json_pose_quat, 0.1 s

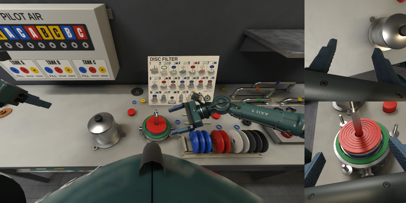R 401 -95 120, 0 86 -52, 100 0 1, 108. L 379 398 271, 38 -18 -91, -42 -91 0, 61. Base. Head 0 47. Camera 109 0 560, 68 0 -73, 0 -100 0
{"right": {"position": [0.401, -0.095, 0.120], "rotation": [0.344, -0.612, -0.619, -0.352], "gripper": 0.108}, "left": {"position": [0.379, 0.398, 0.271], "rotation": [0.045, 0.953, -0.212, 0.209], "gripper": 0.061}, "base": [0.000, 0.000, 0.000], "head": [-0.001, 0.818]}

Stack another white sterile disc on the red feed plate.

{"right": {"position": [0.387, -0.149, 0.127], "rotation": [0.257, -0.656, -0.658, -0.267]}}
